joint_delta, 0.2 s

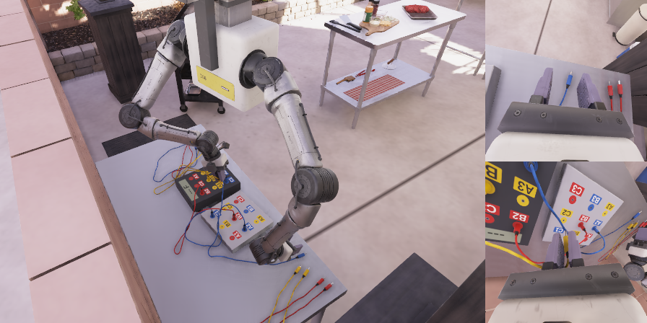R joints 48 9 -113 116 33 -70 91, 171 85 172, -3 31 -95, -48 83 29, 11. L joints 51 58 -120 82 94 -80 16, 168 482 99, -84 13 -53, 17 99 -2, 44. Torso joints 630. Base. Camera 768 846 1163, -50 -53 -68, -71 70 -2

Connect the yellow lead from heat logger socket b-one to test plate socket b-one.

R529453487453481506453489 L455439501376542485446500 B500500500
